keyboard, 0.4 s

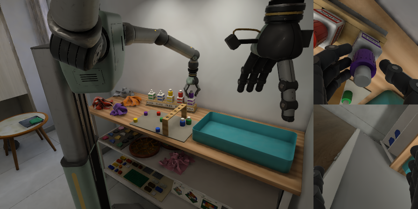R 227 159 370, 0 100 0, 0 0 100, 126, tips 0 -75 145, 23 74 147, 0 74 147, -23 74 147. L 248 533 1355, -2 100 0, 100 2 0, 42, tips 0 30 145, 23 -29 146, 0 -29 147, -23 -29 147. Base. Camera 670, -2 41 91, 100 5 0

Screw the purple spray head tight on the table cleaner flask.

L> a1 r1 q20 l1
